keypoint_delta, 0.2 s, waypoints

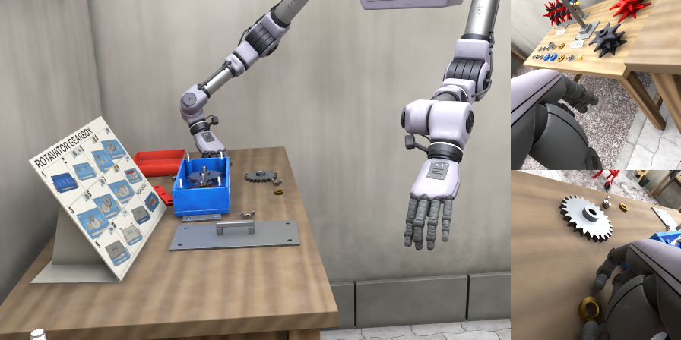R -152 546 1796, 0 100 0, 60 0 -80, 22, tips 15 21 108, 23 72 109, 5 44 73, -11 40 65, -27 38 58. L 300 452 1035, 0 100 0, 55 0 83, 96, tips 15 12 123, 26 -105 124, 5 -106 125, -16 -106 122, -40 -102 103. Base. Camera 1369, -2 29 96, 100 5 0

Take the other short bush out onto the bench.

R497464493497500504503500497t500499500i500501500m500500501r500500501l500500501 L500500501 B500500500
